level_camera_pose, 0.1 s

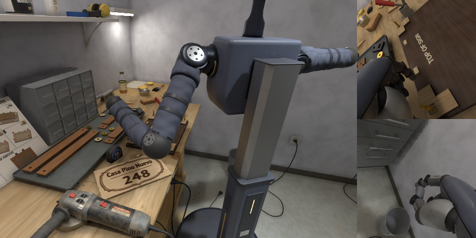R 574 449 1295, 0 100 0, -46 0 89, 0, tips 33 78 94, 29 109 122, 5 40 64, -10 38 59, -22 37 54. L -212 518 865, 0 100 0, -24 0 -97, 49, tips 15 -3 124, 15 -91 125, 6 -43 74, -10 -40 65, -21 -39 58. Base. Camera 586, 2 45 90, 100 -4 0
R644612574500600500454500589000t500500500i500500500m500500500r500500500l500500500 L447629466500600500476500403049t500500500i500500500m500500500r500500500l500500500 B500500500

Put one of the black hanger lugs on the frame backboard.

Rl500501500 L447623468501600500474500403049r500500501l500500501
